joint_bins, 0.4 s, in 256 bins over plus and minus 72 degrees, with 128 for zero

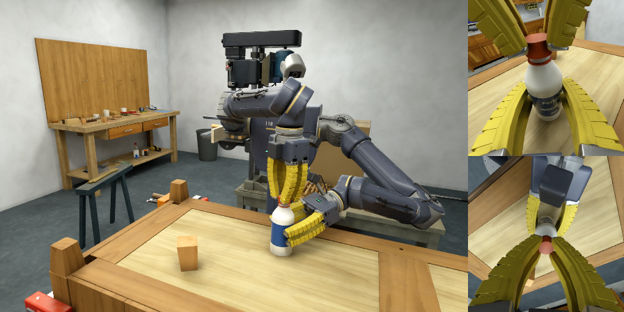R joints 107 -14 -97 34 -113 120 -132, 697 131 1207, 1 0 -100, 66 75 1, 14. L joints 51 43 -46 109 -132 47 -6, 702 126 1117, 65 -69 -31, -73 -69 0, 51. Camera 1377 244 1502, -90 -33 -27, -35 94 2

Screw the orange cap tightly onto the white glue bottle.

127 128 130 128 125 130 186 7 128 128 128 128 128 128 128 93
